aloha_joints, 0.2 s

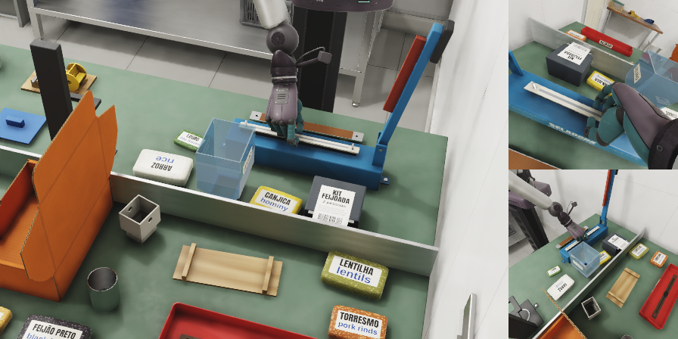R joints 60 63 53 105 62 -17 -86, 586 -100 895, 8 31 -95, 96 -27 -1, 10, tips 18 29 107, 18 63 108, 6 44 63, -10 42 56, -22 41 52. Torso joints 740. Base. Camera 1840 -242 2055, -70 2 -71, 0 100 4
[1.046, 1.106, 0.918, 1.834, 1.089, -0.304, -1.503, 0.11, 0.018, 0.029, 0.107, 0.018, 0.063, 0.108, 0.006, 0.044, 0.063, -0.010, 0.042, 0.056, -0.022, 0.041, 0.052, 0.740, 0.000, 0.000, 0.000]

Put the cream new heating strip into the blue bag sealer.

[1.047, 1.106, 0.919, 1.834, 1.088, -0.305, -1.502, 0.23, 0.017, 0.021, 0.108, 0.017, 0.073, 0.108, 0.006, 0.043, 0.068, -0.010, 0.041, 0.061, -0.021, 0.040, 0.055, 0.740, 0.000, 0.000, 0.000]
